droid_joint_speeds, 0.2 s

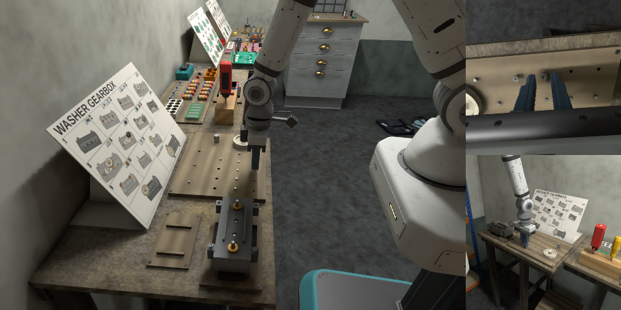R joints 11 37 125 -1 18 -15, 473 -84 33, 0 0 -100, -8 100 0, 20. Torso joints 541. Base. Camera 429 581 517, 13 -81 -57, -99 -17 1

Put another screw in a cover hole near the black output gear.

[0.00, 0.08, -0.01, 0.00, -0.07, 0.01, 0.82, 0.000, 0.000, 0.000, 0.00]
